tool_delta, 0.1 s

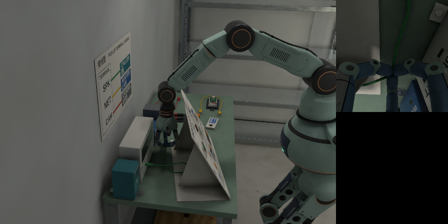R 2 755 1205, 1 100 0, -91 1 41, 1, tips 0 -8 133, 8 5 133, -7 5 133. Base. Camera 797, 1 44 90, 100 -1 0

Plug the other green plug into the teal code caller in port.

R490503470504499491499t500505497i494496496m506496496 B500500500
